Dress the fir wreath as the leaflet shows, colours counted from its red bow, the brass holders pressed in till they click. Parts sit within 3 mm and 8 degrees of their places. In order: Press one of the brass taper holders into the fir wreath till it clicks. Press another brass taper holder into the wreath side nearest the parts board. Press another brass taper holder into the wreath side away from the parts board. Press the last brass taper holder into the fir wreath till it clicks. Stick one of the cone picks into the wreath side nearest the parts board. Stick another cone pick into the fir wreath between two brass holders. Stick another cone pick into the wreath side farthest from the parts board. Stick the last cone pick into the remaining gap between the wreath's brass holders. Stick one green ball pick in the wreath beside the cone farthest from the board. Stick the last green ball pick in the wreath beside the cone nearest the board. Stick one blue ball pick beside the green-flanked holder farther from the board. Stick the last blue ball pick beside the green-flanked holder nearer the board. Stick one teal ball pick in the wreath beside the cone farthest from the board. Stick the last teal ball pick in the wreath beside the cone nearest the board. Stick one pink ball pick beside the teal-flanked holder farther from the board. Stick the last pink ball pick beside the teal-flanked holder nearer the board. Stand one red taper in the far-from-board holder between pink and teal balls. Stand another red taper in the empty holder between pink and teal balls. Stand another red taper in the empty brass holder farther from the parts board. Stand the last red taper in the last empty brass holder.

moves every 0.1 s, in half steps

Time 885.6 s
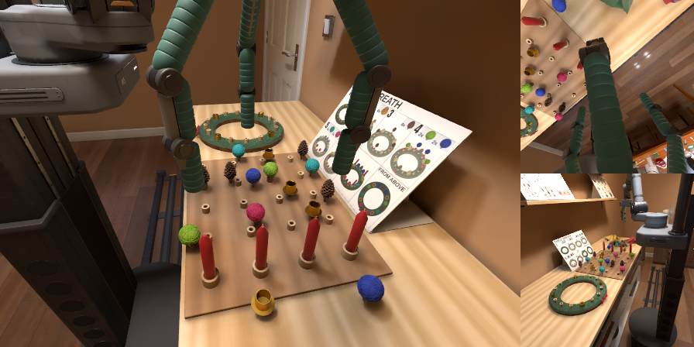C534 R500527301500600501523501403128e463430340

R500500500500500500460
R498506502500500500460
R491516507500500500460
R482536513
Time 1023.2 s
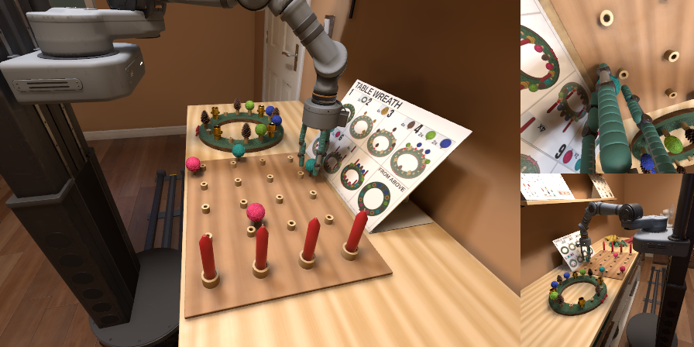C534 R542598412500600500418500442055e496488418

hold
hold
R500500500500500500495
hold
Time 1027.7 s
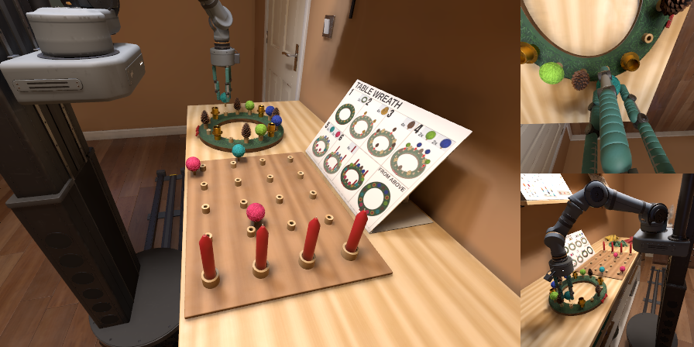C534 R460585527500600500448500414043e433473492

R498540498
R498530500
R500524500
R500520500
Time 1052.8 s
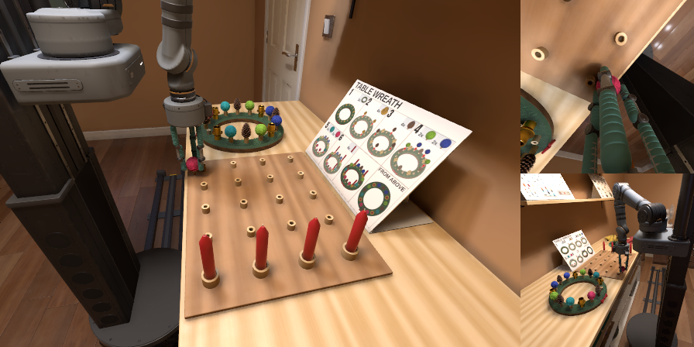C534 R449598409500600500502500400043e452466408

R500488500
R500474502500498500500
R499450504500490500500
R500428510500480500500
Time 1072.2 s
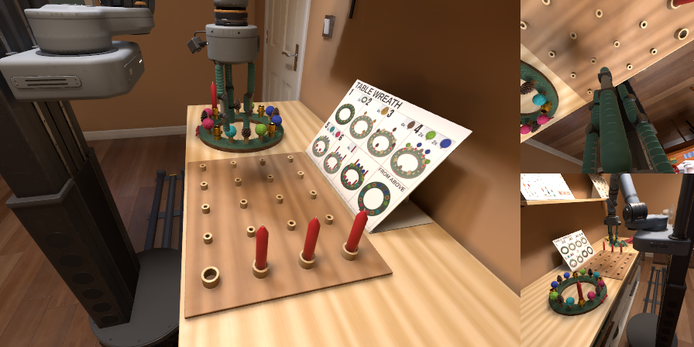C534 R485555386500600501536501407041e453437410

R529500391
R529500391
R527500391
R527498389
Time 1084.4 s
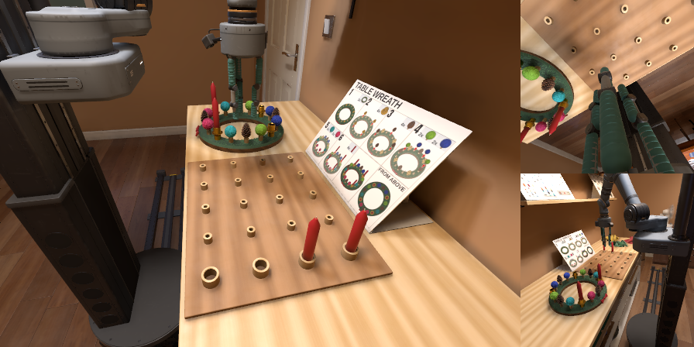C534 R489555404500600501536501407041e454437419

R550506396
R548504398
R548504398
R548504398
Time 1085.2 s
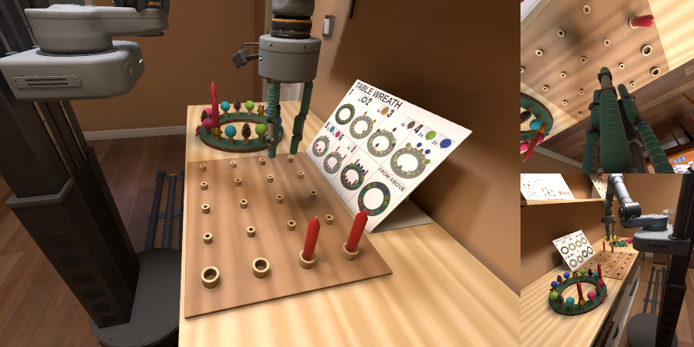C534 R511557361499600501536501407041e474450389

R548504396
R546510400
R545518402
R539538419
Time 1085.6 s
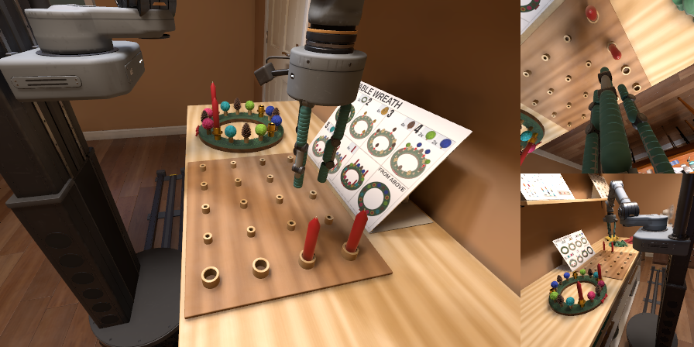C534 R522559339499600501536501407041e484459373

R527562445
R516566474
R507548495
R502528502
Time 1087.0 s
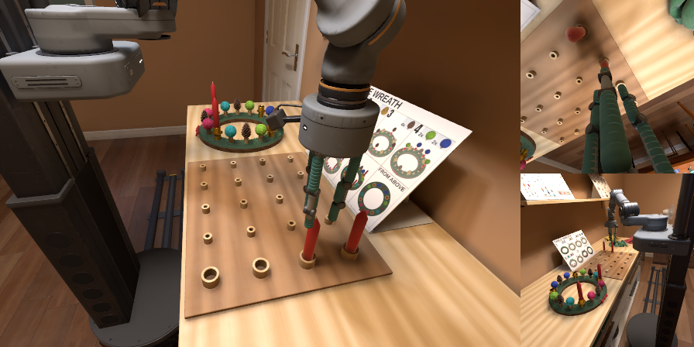C534 R526573332500600500536500407041e488470365

R500512500
R498526500
R498546502
R500560502e507546497
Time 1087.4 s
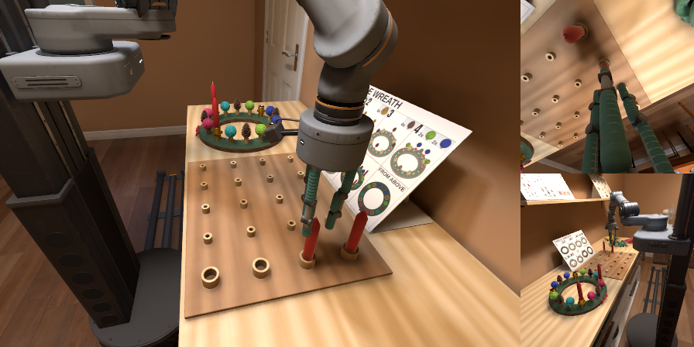C534 R526580332500600500536500407041e489473364

R500568502
R500566500
R500550500
R500530500
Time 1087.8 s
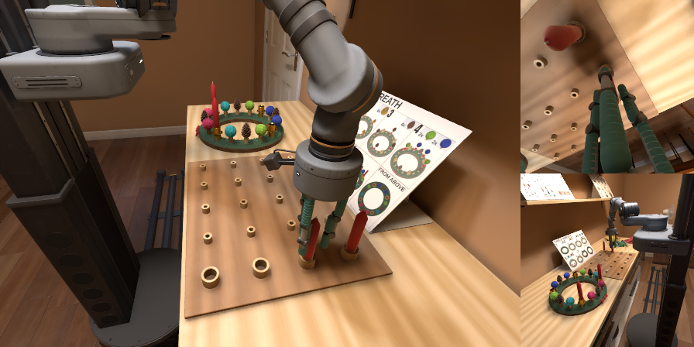C534 R526591332500600500536501407041e491483363

R500514500
hold
hold
R500498500500500500477
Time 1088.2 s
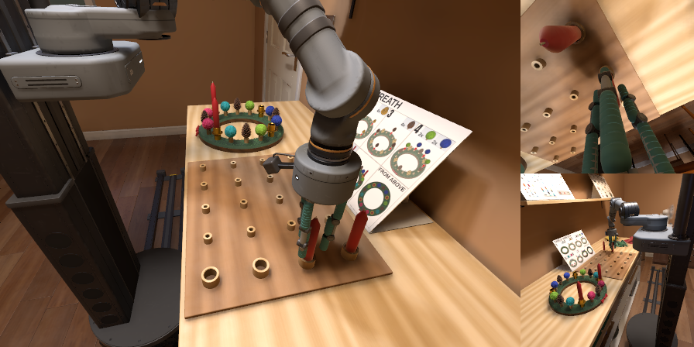C534 R526593332500600500536500407041e491484363

hold
R500500500
hold
hold
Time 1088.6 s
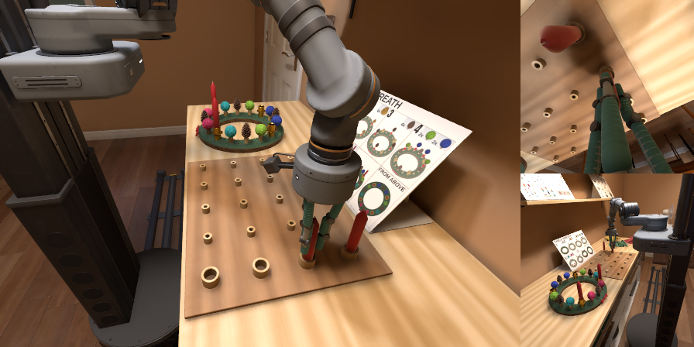C534 R526593332500600500536500407022e491484363

hold
R500498500
R500488500
R500474500500500500507
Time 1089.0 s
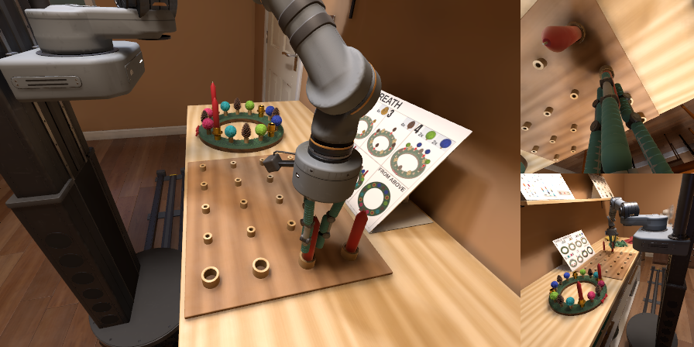C534 R526591332500600500536500407021e491484363

R500448500
R500426502
R497412520
R496412542
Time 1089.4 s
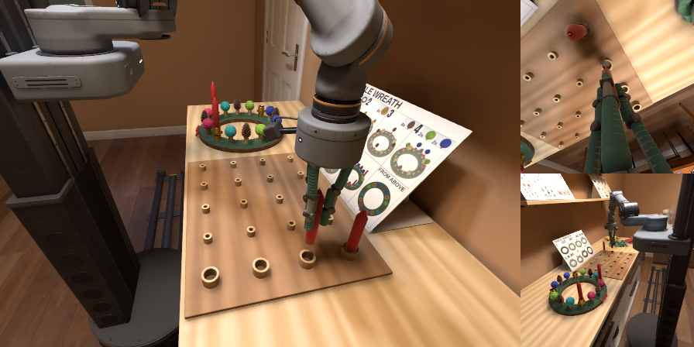C534 R526575334501600500536500407021e488472366

R493438572
R491466598
R491484610e485470583
R491490610
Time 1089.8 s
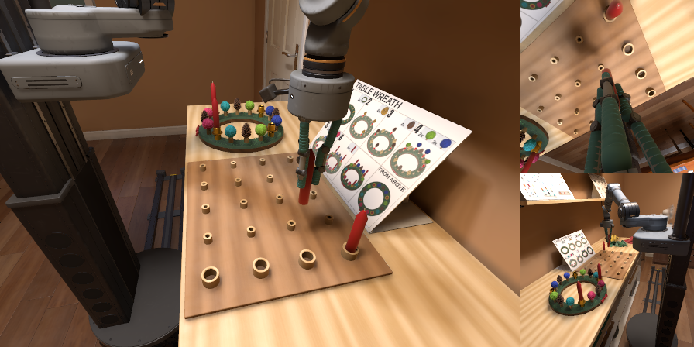C534 R523568355501600500536500407021e484462381

R489492610
R489492610
R489492608
R489492608
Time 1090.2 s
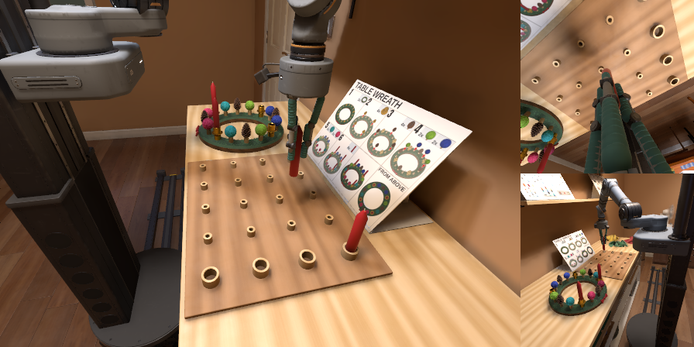C534 R520566378501600500536500407021e480456398

R489492610
R489492608
R489492610
R489490610
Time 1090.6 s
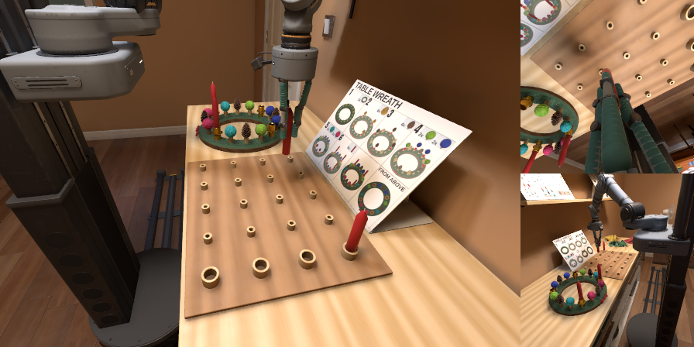C534 R517565402500600500536500407021e476452413

R489490610e479494570
R491492610
R489492610
R489492610
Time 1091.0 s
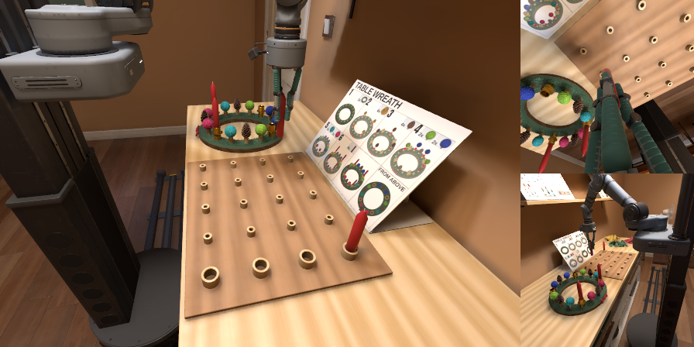C534 R514563425500600500536500407021e472450428

R489492608
R489492608
R491490608
R491490610
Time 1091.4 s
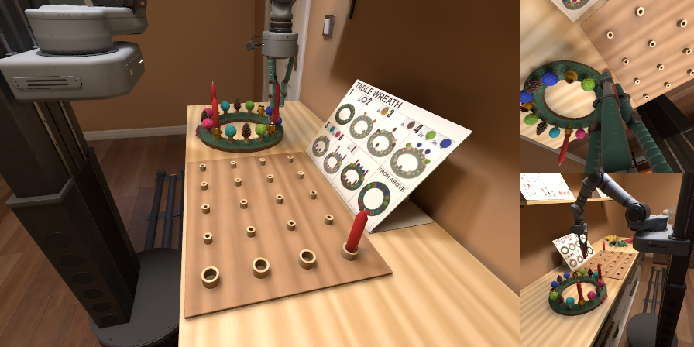C534 R512561449500600500536500407021e468450442

R489492610
R489492610
R489492608e481516558
R488492607
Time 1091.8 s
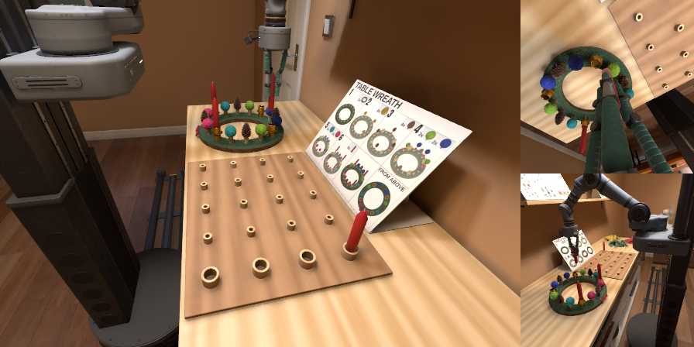C534 R509559472499600499536500407021e464452455

R487492609
R489492610
R491492608
R489492608
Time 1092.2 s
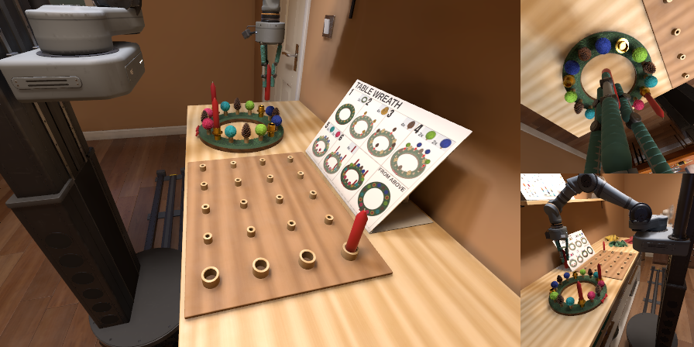C534 R506557496499600499536499407021e462456467

R489492610
R489494608502500498500
R490502606
R491516598
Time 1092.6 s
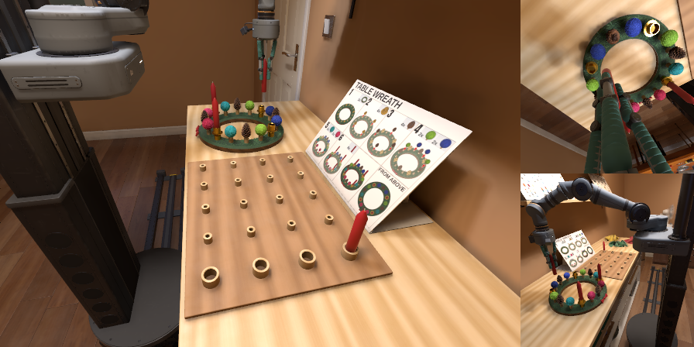C534 R503557519500600499536499407021e462465480

R495542572
R498562540
R500556516
R501536504
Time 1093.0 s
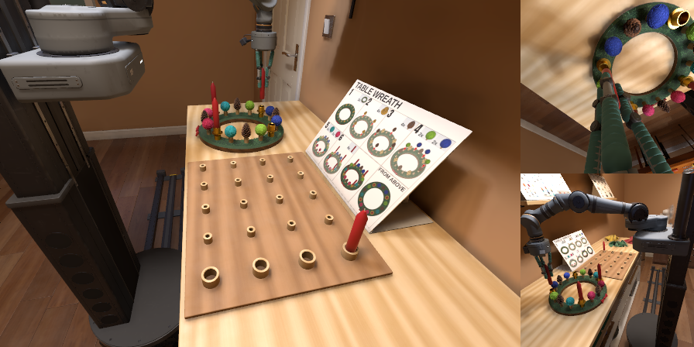C534 R502567527500600499536499407021e463477486

R502516500
hold
hold
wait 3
R500500498
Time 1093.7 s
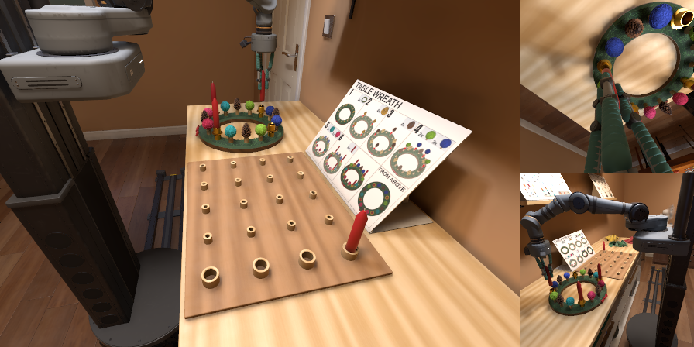C534 R502569527500600500536500407021e463478486

hold
R500498498
hold
hold
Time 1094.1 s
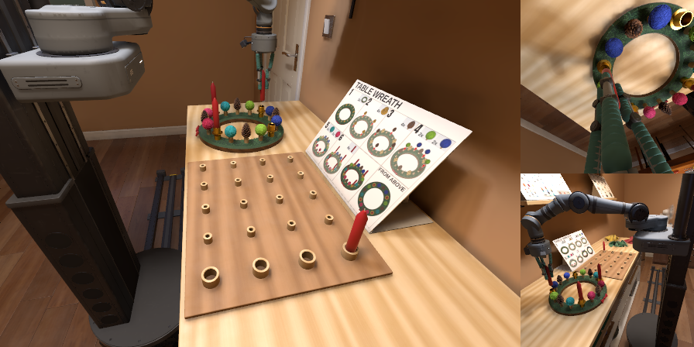C534 R502569526500600500536500407021e463478486

hold
R498508502
R495518505
R495528507
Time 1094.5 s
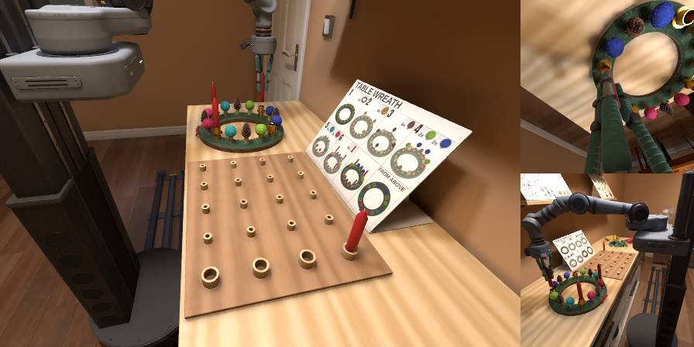C534 R501572527500600500536500407021e463479486

R497534506
R497530504
R500522502
R500520500e498516502
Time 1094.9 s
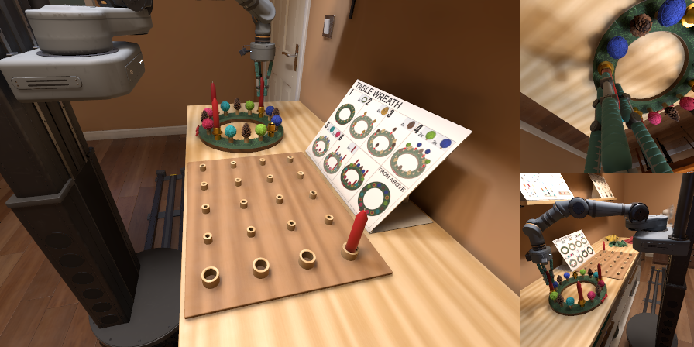C534 R501577528500600500536500407021e464483487

R500524500e500520502
R500522500e500518502
R500518500
hold
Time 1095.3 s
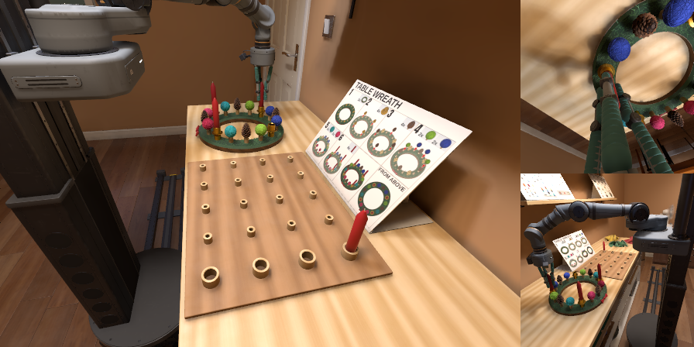C534 R501582527500600500536500407021e464487488

hold
hold
hold
R500502500500500500517
hold
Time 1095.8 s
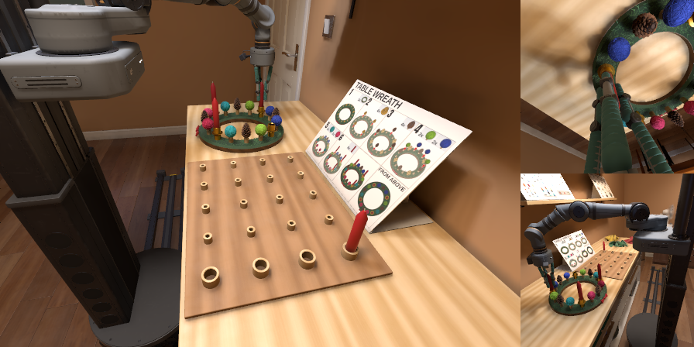C534 R501582527500600500536500407022e463487488

hold
hold
hold
hold
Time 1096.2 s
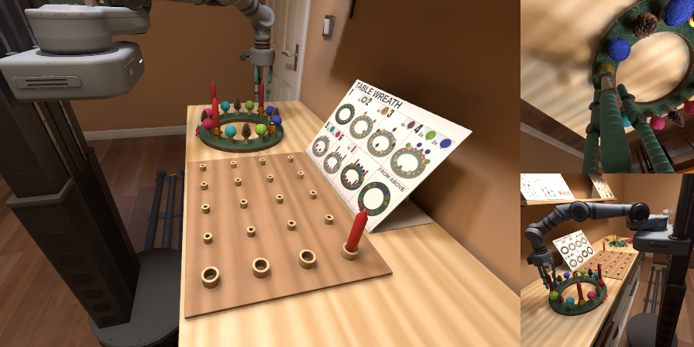C534 R501582527500600500536500407039e463487488

R500494500
R500482500
R500458500
R500432500
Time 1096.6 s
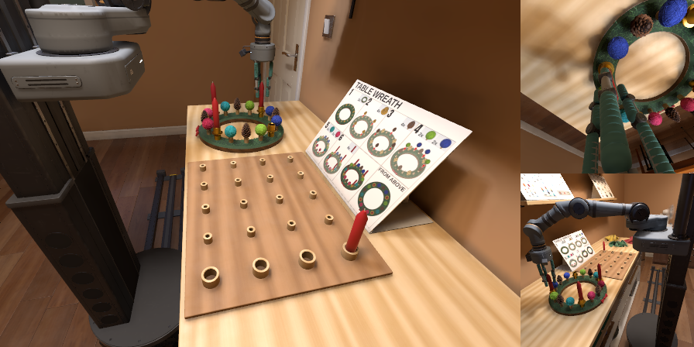C534 R501578528500600500536500407038e463484487

R501412496501500496500
R503400492502500490500
R507406471502500488500
R514432435502500490500e472424459
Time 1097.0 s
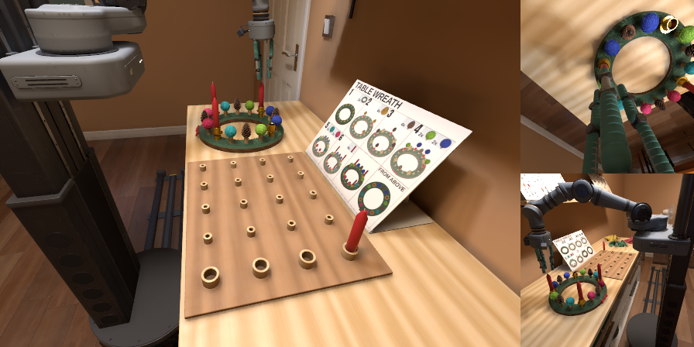C534 R502558525506600502536500407039e458467484

R523464406e486444447
R526488395
R529500391
R527504391
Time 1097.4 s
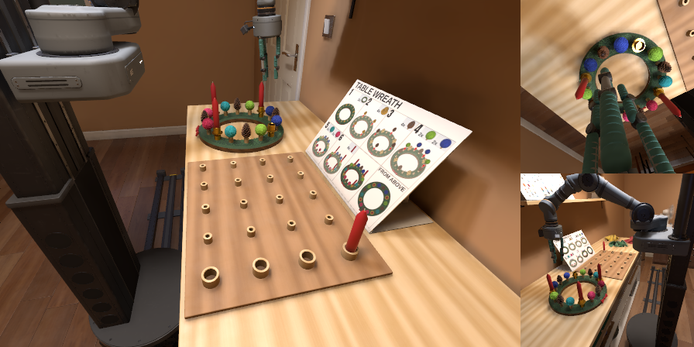C534 R509553501509600503536500407039e457456472

R525504389
R525504389
R527504391
R527504393
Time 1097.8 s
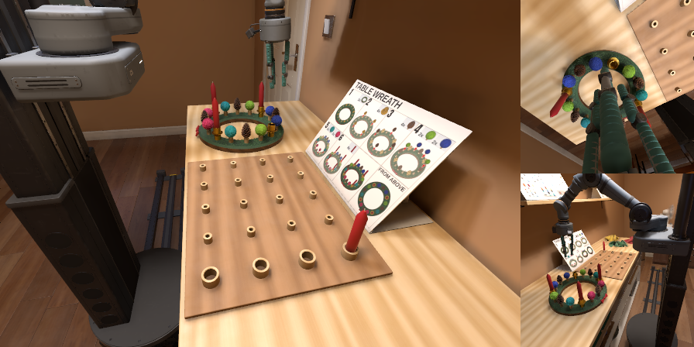C534 R515554477509600503536500407039e461451459

R525504391
R525504391e515498444
R525502389e519500442
R525502392
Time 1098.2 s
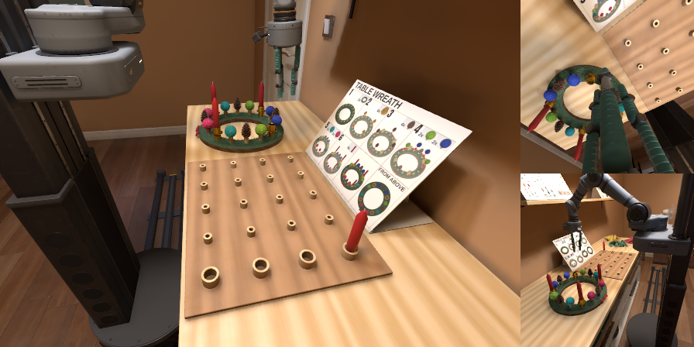C534 R520555454509600503536500407039e465449446

R527504389
R527506391
R525504391
R525502391
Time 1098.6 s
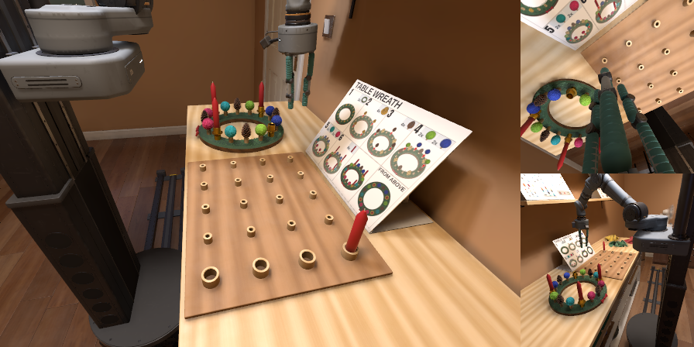C534 R526556433508600503536500407038e472449433

R525504391
R525504391
R527504393498500500500
R525504392e526520437
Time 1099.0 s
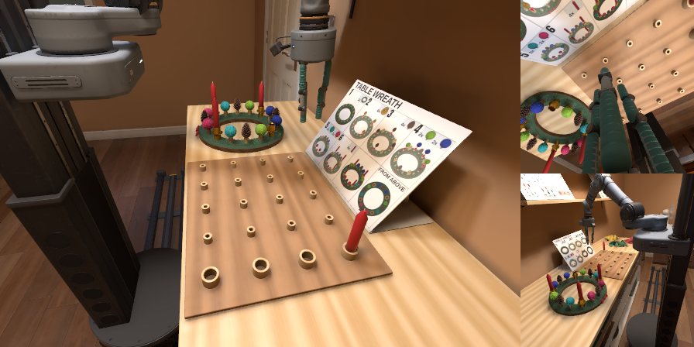C534 R533557407508600502536499407039e478451419

R525504391e524524435
R525502389
R527502391
R527504389
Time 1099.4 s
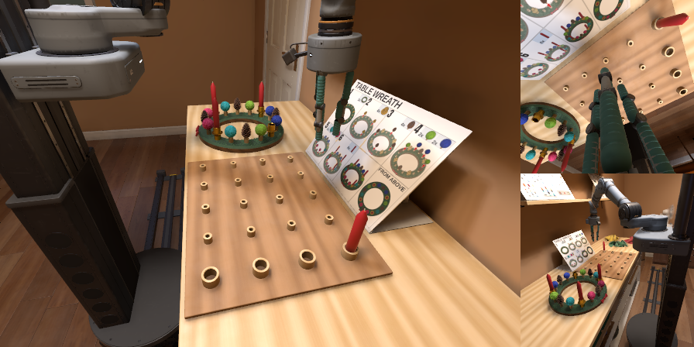C534 R538557386508600502536499407039e484456403

R525504391
R523504390
R525504392
R527504391
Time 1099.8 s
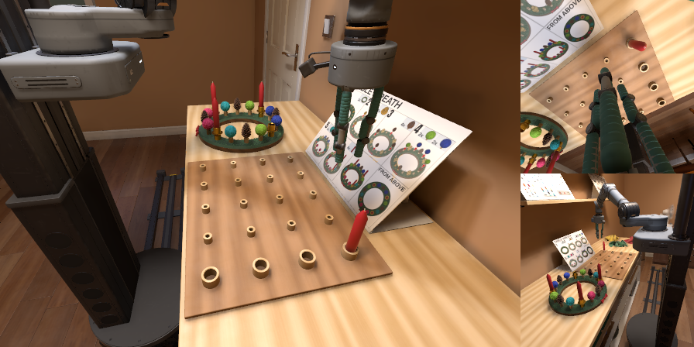C534 R544558363508600502536499407039e491461386

R525508392
R525518392
R520536412497502504500
R511560443496502512500
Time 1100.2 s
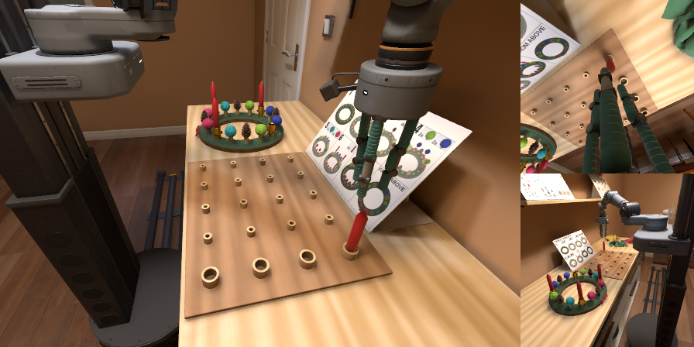C534 R550564339505600502536500407039e497472369

R506566473496500514500
R503550490
R502526500
R500508502
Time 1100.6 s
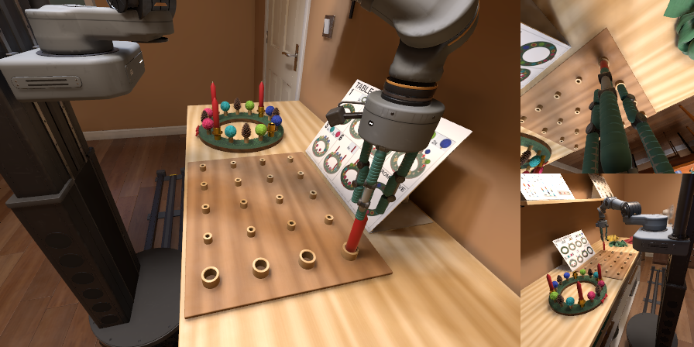C534 R550573337500600500536500407039e501482364

R500502502500500500500
hold
hold
hold
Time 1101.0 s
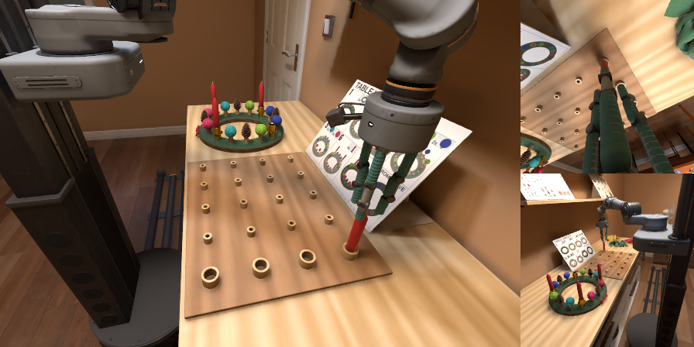C534 R550573337500600500536500407039e501482364

R500510502
R500524502
R500544500
R500560500e502544500
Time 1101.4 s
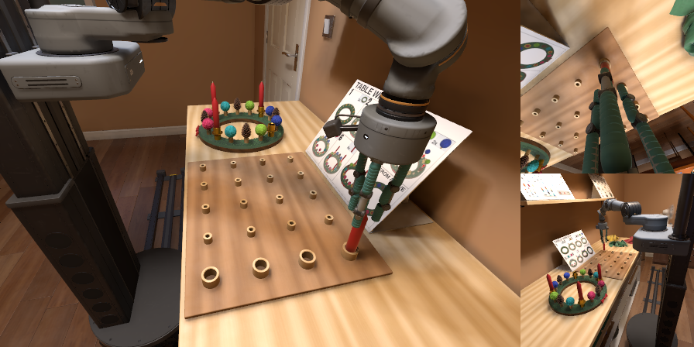C534 R550580338500600500536501407039e502486364

R500566500e504554499
R500564500
R500550500
R502532498
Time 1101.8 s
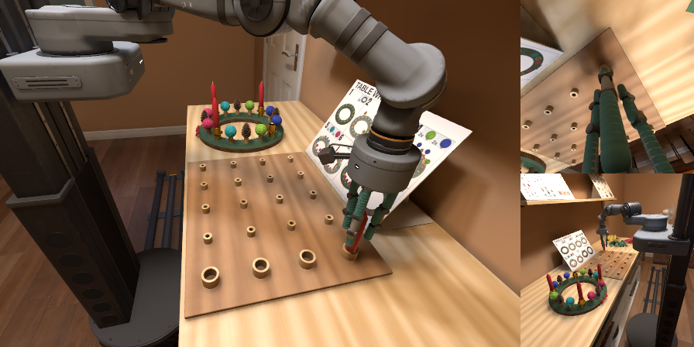C534 R550592338499600500536501407039e502496363

R502514500
hold
hold
R500500500500500500480
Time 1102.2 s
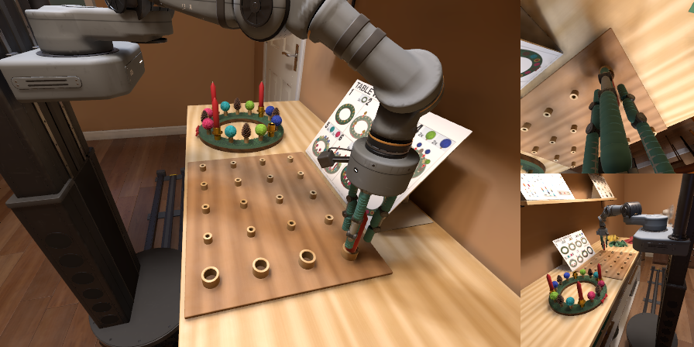C534 R550593338500600500536500407038e503498363

hold
hold
hold
hold
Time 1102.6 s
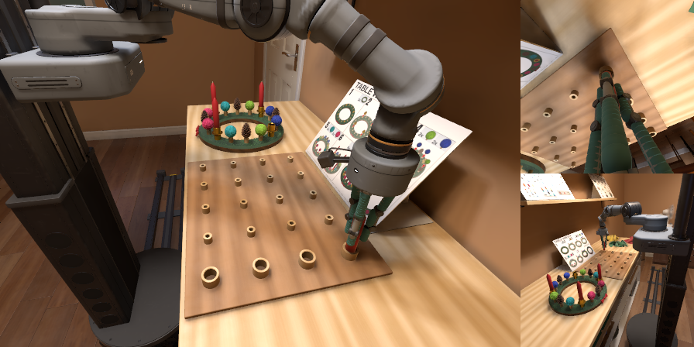C534 R550593338500600500536500407021e503498363

R500500500500500500495
hold
hold
R500498500
R500486500
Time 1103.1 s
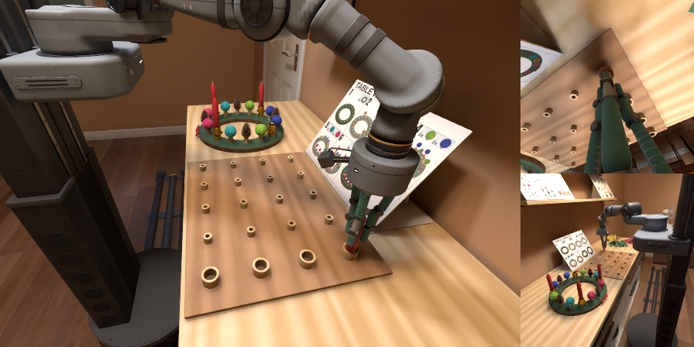C534 R550593337500600500536500407021e503498363

R500470500
R500444500
R497422504
R492410523
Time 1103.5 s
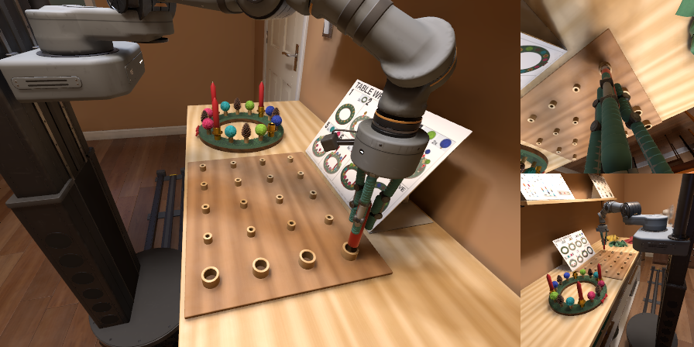C534 R550582338500600500536500407021e502488364

R487412547
R482438578e485432569
R476466602e481446586
R472484613e478454592
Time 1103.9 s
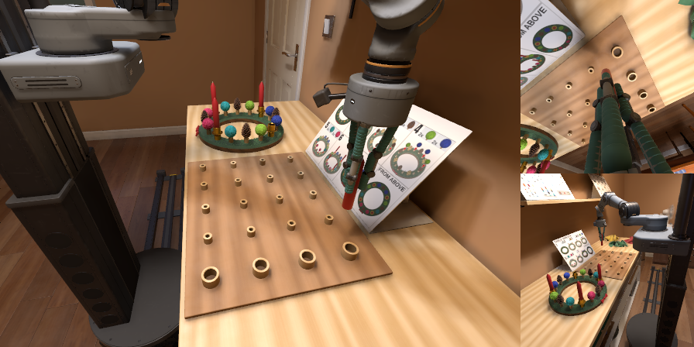C534 R546568352501600500536500407021e498473378

R471488611e474458587
R471490609500500502500
R471488609
R471488609
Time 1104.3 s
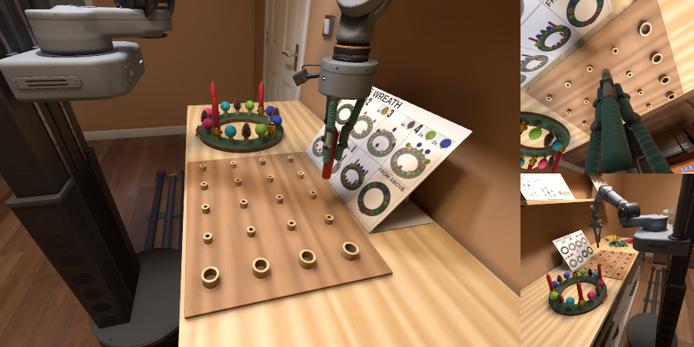C534 R539566376501600500536499407021e492464396

R473488611
R473488611
R471488609
R471488609
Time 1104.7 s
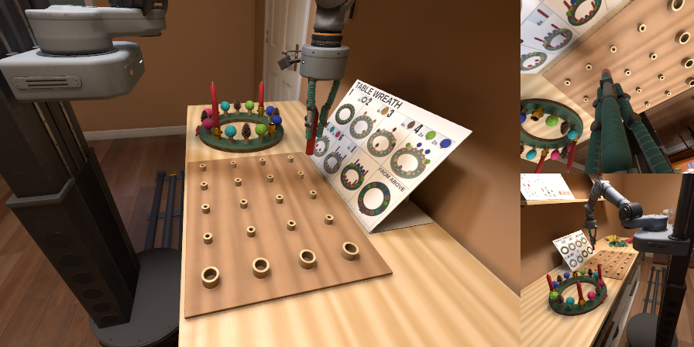C534 R534563397500600499536499407021e485457412

R473488609e469486572
R471488609
R471488609
R473488609
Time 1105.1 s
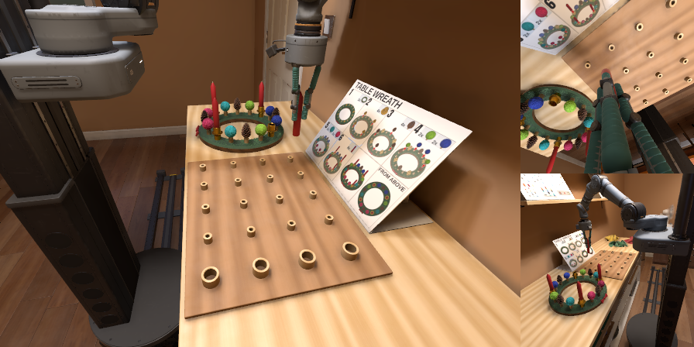C534 R527561420500600499536499407021e478454428

R473490609
R471488609
R471488609
R471488609
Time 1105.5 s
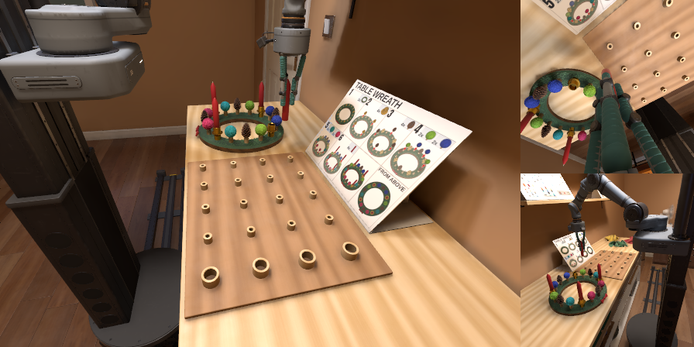C534 R519558446500600499536499407021e471451442

R473490609
R473496609
R474510603e477516557
R478538576e489530545
